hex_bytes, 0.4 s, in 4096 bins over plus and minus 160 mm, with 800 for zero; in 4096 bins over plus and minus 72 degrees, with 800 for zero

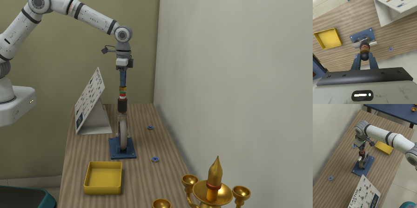R -128 431 1377, 1 100 0, 7 0 100, 23. Camera 767, 2 36 93, 100 -6 0

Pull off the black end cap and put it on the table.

8227F569B800800800FF1
